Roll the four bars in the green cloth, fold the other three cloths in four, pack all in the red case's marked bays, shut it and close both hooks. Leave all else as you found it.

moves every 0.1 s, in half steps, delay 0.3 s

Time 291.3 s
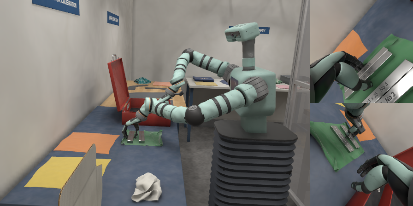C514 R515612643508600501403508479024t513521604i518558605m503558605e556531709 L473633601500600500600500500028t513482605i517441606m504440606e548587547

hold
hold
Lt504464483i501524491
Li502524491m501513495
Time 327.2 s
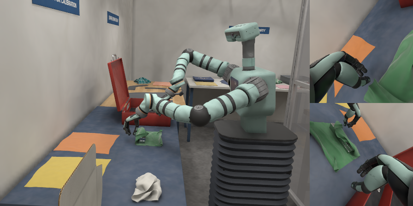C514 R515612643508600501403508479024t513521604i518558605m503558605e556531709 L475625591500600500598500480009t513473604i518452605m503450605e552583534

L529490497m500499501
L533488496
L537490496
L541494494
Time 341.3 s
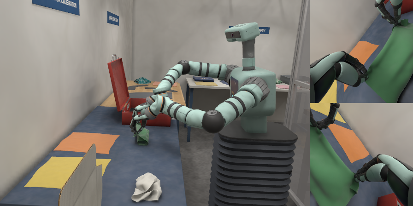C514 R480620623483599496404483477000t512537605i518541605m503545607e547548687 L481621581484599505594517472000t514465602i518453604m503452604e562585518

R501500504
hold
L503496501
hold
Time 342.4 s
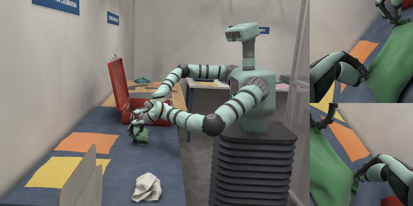C514 R477624624480598495405479477000t512537605i519541605m503545607e547553687 L479626581480598506594521472000t514465602i518453604m503452604e563588520

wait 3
R498500501499500503500 L498498501
R492502501500500504500 L494502502501500502500
R490504502500500504500 L490504502500500504500
R488506503498500505500 L487506501500500506500
R488506503499500507500 L488506503502500506500
R488506503499500507500 L488506503502500506500
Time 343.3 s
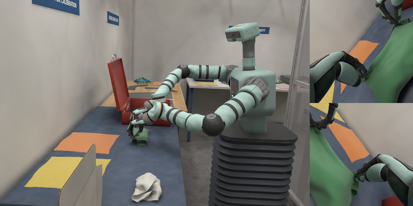C514 R476625624479598495405478477000t512537605i519541605m503545607e547554686 L478626581479598507593522472000t514465602i518453604m503452604e562588520

R488506503 L490504502500500506500m500501500
R490504502500500504500 L492502501
L496500501501498502500
hold
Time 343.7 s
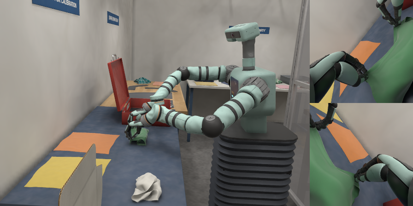C514 R473627624475597494406474478000t512537605i519541605m503545607e546558685 L475628581476597508592525472000t513465602i518453604m503454604e562590522

Rt502501500i499500500m500499499
Rt502498500i499501501
hold
Rt501500499
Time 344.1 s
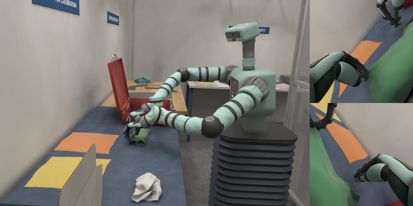C514 R471628624473596494407472478000t511538605i519541605m504543606e546559685 L473629581474596508592527473000t513464602i518453604m503454604e562591522

Rt501503499i500498500
Rm500498500
Ri500498500
Rt502504498
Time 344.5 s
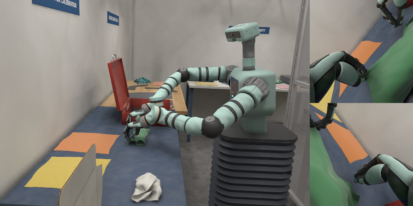C514 R471628624473596494407472478000t511535605i518542605m504543605e546559685 L473629581474596508592527473000t513464602i518453604m503454604e562591522

Rt501503499m500499499
Rt501502499i500499499
Rt502503499
Rt502504499
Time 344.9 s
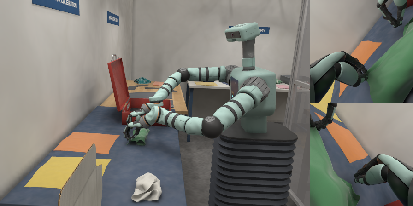C514 R471628624473596494407472478000t511536605i518542605m503542606e546559685 L473629581474596508592527473000t513464602i518453604m503454604e562591522

hold
Rt501504499
Rt501503499i500501500
hold
hold
Rt501504499
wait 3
Rt501503499
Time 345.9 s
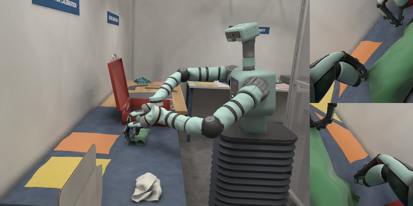C514 R471628624473596494407472478000t511534605i518540605m503542605e546559685 L473629581474596508592527473000t513464602i518453604m503454604e562591522

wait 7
Ri501502501
hold
hold
Rt501503499
hold
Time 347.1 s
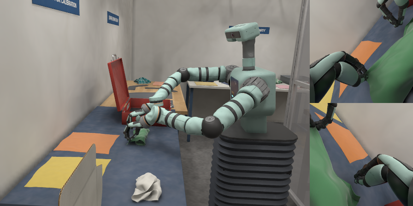C514 R471628624473596494407472478000t511534605i518541605m503542605e546559685 L473629581474596508592527473000t513464602i518453604m503454604e562591522

Ri500499499
Rt500503499
Rt500505499i499498499m500498500
Rm500498499
hold
Rt501503499
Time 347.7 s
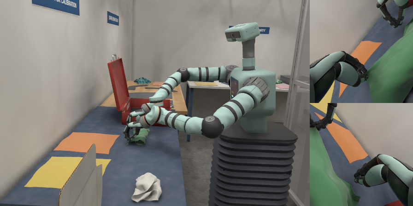C514 R471628624473596494407472478000t511535604i519542605m503542605e546559685 L473629581474596508592527473000t513464602i518453604m503454604e562591522

hold
hold
hold
Rt501504498
hold
Ri500497499
hold
hold
hold
Ri499498499
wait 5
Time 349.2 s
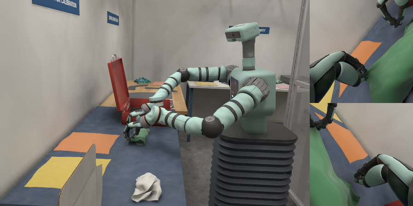C514 R471628624473596494407472478000t511536604i518542605m503542605e546559685 L473629581474596508592527473000t513464602i518453604m503454604e562591522

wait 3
R502484506500500496500 L503502501499500498500
R502470510501500493500t500503500i500499500m500499500 L505508502
R504464509501500491500t500496500i501505500m500505500 L507510501499500496500
R504468509501500491500t500491500i501510500m500509500 L507510501499500496500
R502478506t500491500m500509500
Rt501493500i499507500
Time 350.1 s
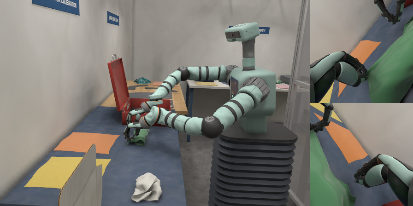C514 R471625624476597494406475478000t511536604i518542605m503542605e546556685 L473630581475596508592526473000t513464602i518453604m503454604e562591523

R503496503
Rt501499500i499501500
Ri499499500
hold
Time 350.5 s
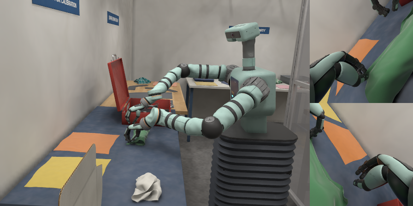C514 R471621625479598495405479477011t511528604i519552605m503551605e547553686 L474632581476597507593525472000t513464602i518453604m503454604e562592523

Ri500499500
R506490504501500497500t501499500i500501500m500501500 Lt501494498i499504498m500501499
R514476514502500495500 Lt501493498i499505498m500502499
R525460525503500492500t500498500i500503500m500503500 Lt501494499i499504499m500501500
R532450532502500488500 Lt501500500i500501500m500498501
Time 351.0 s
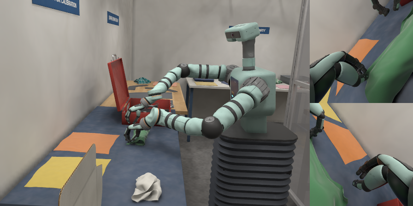C514 R471621626480598495405479477013t512526604i518552605m503552605e547552686 L474632581476597507593525472000t513464602i518453604m503454604e562592523

R536448535503500486500t500498500i500503500m500503500 L503496501t500508502i500496501m500493502
R540454536503500486500t500498500 Lt500515502i500490501m500488501
R546464535503500486500t500498500 L501494502499500498500t499510502i500494501m500494501
R553476535504500488500i500501500 L499486503t500511501i500492500m500493500
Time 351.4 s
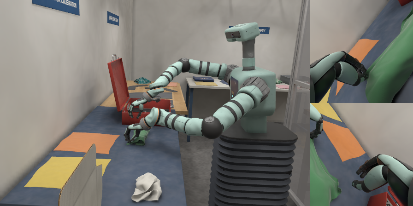C514 R477613631486599497404486477017t513525604i518554605m503554605e548545691 L474632581476597507593525472000t513464602i517453604m503453604e562592523

R562486536504500488500t500498500i500501500m500501500 L498476501499498496500t500504500i500498500m500498500
R571490536502498488500 L496466501498496494500t500507500i500493500m500494500
R578492538502498488500i500501500m500502500 L494462502498496494500t500502500i500498500m500498500
R579492535504498488500 L496464501497494493500t500506500i500494500m500494500
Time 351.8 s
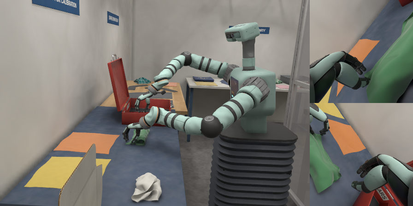C514 R487607638495600499403495477021t512523604i518556605m503556605e551535700 L474630581478597507593523472021t513477605i517444605m503444605e562591523

R574492529504500488500 L500468504499492492500t500503500i500498500m500497500
R565494522503500490500 L507478512499490492500t500506500i500494500m500494500
R552498518501498493500 L515484522499488492500t500503500i500497500m500498500
R539504512 L526486533498486490500t500506500i500495500m500495500
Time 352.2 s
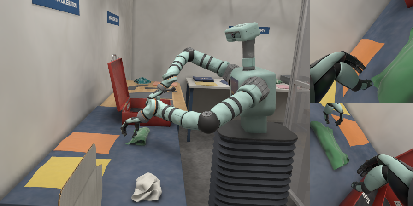C514 R503605646503600501403503476023t512521604i518557605m503558605e557529710 L472623581483598504595518476031t513482604i517439605m503439605e559587524

R532508509500500496500 L532486543498484490500t500503500m500497500
R526510507 L537488550498482490500t500505500i500495500m500495500
R519506503501500497500 L541490555498482490500t500503500i500497500m500497500e478496537
R509502501 L541490553498482490500t500505500i500496500m500496500
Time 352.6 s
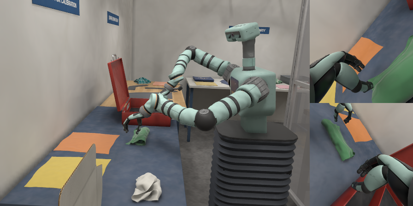C514 R514606649507600501403507475024t512521604i518557605m503558605e561526715 L476620587489599502598511485041t512487605i517434605m503434605e556585527

L538490547498484490500
L533490540499486492500t500504500i500496500m500496500
L525492529500490494500
L512496513
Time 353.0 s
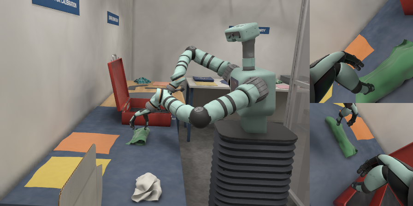C514 R516608650508600502403508475024t512521604i518557605m503558605e561527716 L485619598496600500600504499050t512492605i518429605m503429605e552585535

hold
hold
L502496499
hold
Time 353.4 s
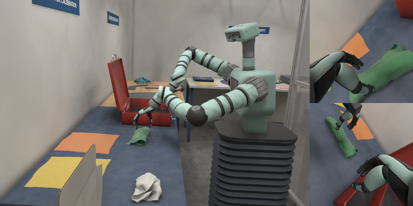C514 R516608650508600502403508475024t512521604i518557605m503558605e561527716 L489618603500600500600500505056t512495605i518426605m503426605e550585540

L503500501
L503510501
L503518501
L501524502
L501528502
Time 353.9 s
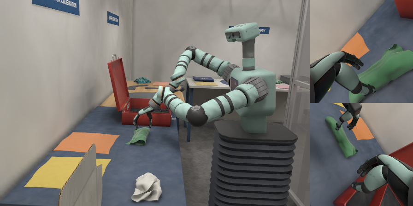C514 R516607650508600502403508475024t512521604i518557605m503558605e561527716 L489619603500600500600500505056t512495605i518426605m503426605e550585540

L503528501
L502524499
L502520499
L503518501
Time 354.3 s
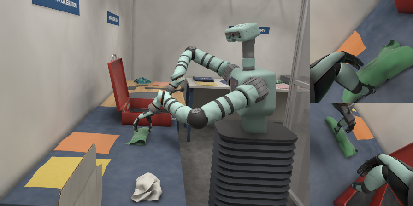C514 R516608650508600502403508475024t512521604i518557605m503558605e561527716 L489625604500600500600500505056t512495605i518426605m503426605e551588541

L504516500
L504514499
L502512499
L502508499
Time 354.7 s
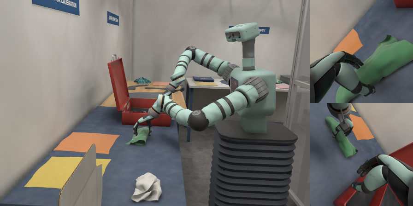C514 R516607650508600502403508475024t512521604i518557605m503558605e561527716 L489630604500600500600500505056t512495605i518426605m503426605e552590541

hold
L503500501
hold
hold
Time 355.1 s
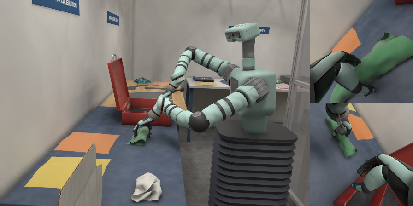C514 R516607650508600502403508475024t512521604i518557605m503558605e561527716 L489633604500600500600500505056t512495605i518426605m503426605e552592541

Li500501500
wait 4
Lm501500500
hold
Li501500500
hold
hold
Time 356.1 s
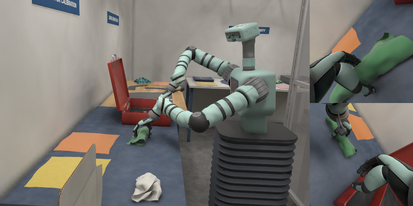C514 R516607650508600502403508475024t512521604i518557605m503558605e561527716 L489633604500600500600500505056t512495605i518427605m504426605e552592541

Li500501500m499501500
Lt501497500i499503500
L500498500t501487500i499509500m500505500
Lt500496500i500505500m500505500
L499498498t500495500i500504500m500503500
L497498499t501484497i500512499m500507499
Lt502470492i499521496m500511498
L500498500t503464487i499525493m500515497
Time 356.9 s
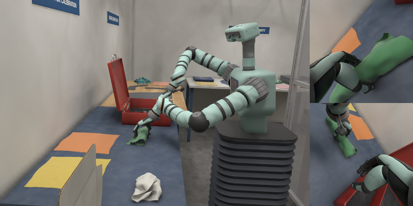C514 R516607650508600502403508475024t512521604i518557605m503558605e561527716 L488633604500600500600500505044t513488605i517432605m504430605e552592541

L497496499t503468487i499524493m500514497
Lt504467486i500524492
L500496500t504466485i500525491m500513496
L500496500t504464484i501526491m500514496
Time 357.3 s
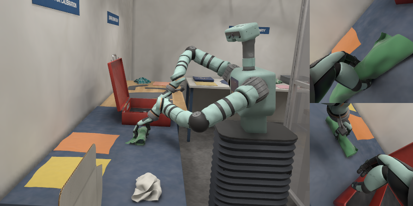C514 R516607650508600502403508475024t512521604i518557605m503558605e561527716 L488633604500600500600500505030t513480604i517439605m504437604e552592542

L500496500
L500496500t503465485i500525491
Lt502467488i496521493m501512497
Lt502472490i496518494m501511497
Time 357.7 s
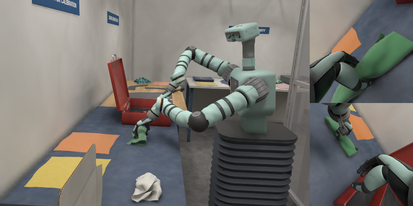C514 R516607650508600502403508475024t512521604i518557605m503558605e561527716 L487633604500600500600500505028t514481604i517440605m503440604e552592542

Lt502475492i498517495m501509498
Lt501477494i499515496m500508498
Lt501479495i499514497
Lt501481495i499513497m500507498
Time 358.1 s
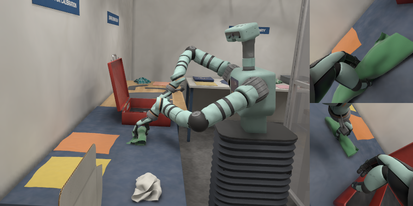C514 R516607650508600502403508475024t512521604i518557605m503558605e561527716 L487633604500600500600500505028t513481605i519441605m504441605e552592542

Lt502475493i499516496m500509498
Lt504464485i499524491m501513495
Lt504461483i499526490m501514495
Lt504461482m501514495
Lt504461482
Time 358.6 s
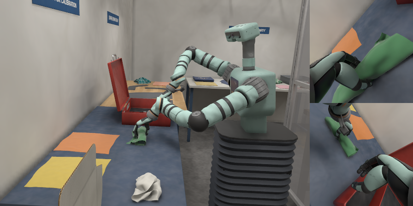C514 R516607650508600502403508475024t512521604i518557605m503558605e561527716 L487633604500600500600500505028t513482605i518441606m503441605e552592542

Li498527490m500515495
hold
Lt503461482
Lt504459481m500516494
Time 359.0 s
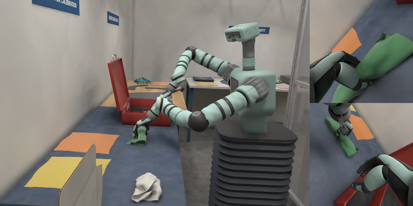C514 R516607650508600502403508475024t512521604i518557605m503558605e561527716 L487633604500600500600500505027t514481605i518442606m504441606e552592542

Li491523490m499516494
L502498499
L502496499m499517494
L501492497i497525489
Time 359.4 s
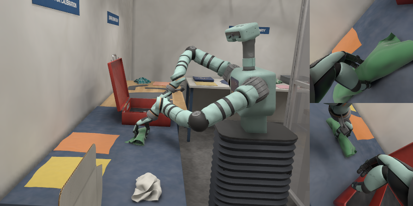C514 R517607650508600502403508475024t512521604i518557605m503558605e561527716 L487633604500600500600500505026t508482605i526446605m505441606e552592542

L504488499
L502484499i499526489
L502484499t508457481
L503484501
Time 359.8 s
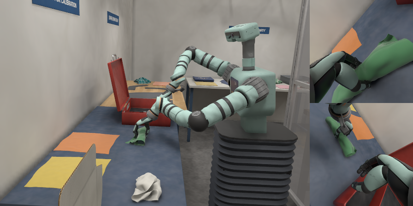C514 R516608650508600502403508475024t512521604i518557605m503558605e561527716 L487633604500600500600500505027t509482605i517444606m503442606e552591542

Li498527488m501516493
Lt507456480m501517493
hold
hold
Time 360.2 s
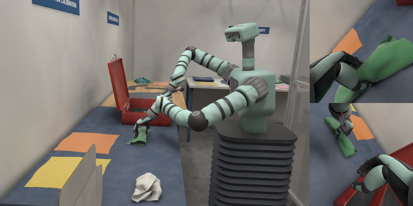C514 R516607650508600502403508475024t512521604i518557605m503558605e561527716 L487632604500600500600500505027t510483605i519444606m503442606e552591542

hold
hold
L502492499
hold
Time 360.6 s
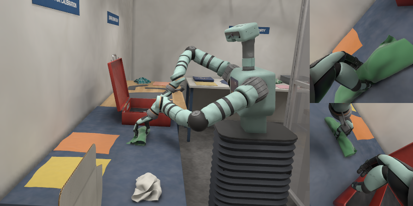C514 R516608650508600502403508475024t512521604i518557605m503558605e561527716 L487631604500600500600500505027t510483605i519444606m504442606e552591542

hold
hold
hold
hold
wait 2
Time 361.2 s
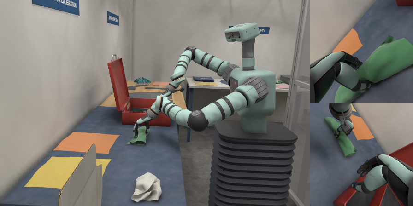C514 R516607650508600502403508475024t512521604i518557605m503558605e561527716 L487631604500600500600500505027t509483605i519444606m504442606e552591542

hold
hold
hold
hold
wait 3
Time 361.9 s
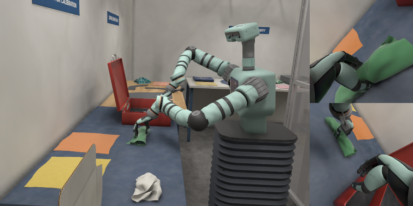C514 R516608650508600502403508475024t512521604i518557605m503558605e561527716 L487631604500600500600500505027t509483605i519445606m504442606e552591542

hold
hold
hold
hold
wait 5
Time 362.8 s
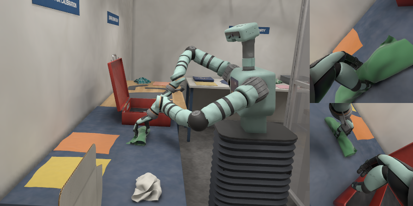C514 R516608650508600502403508475024t512521604i518557605m503558605e561527716 L487631604500600500600500505027t509483605i519445606m504442606e552591542

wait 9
L503490501
L503486503
L501480504
L504476505
L504474505
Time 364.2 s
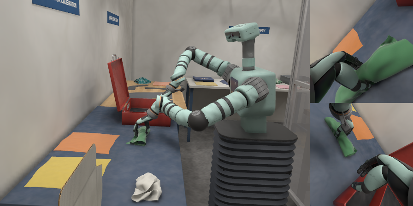C514 R516608650508600502403508475024t512521604i518557605m503558605e561527716 L487631604500600500600500505027t509483605i519445606m504442606e552591542

L504476505t508459481
L504478505
L503480503i498525489
hold
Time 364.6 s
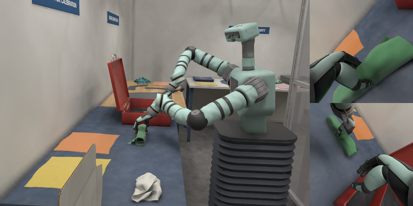C514 R516608650508600502403508475024t512521604i518557605m503558605e561527716 L487628605500600500600500505022t510479605i519446605m504443606e551590542

L503488501
L503484501
hold
hold
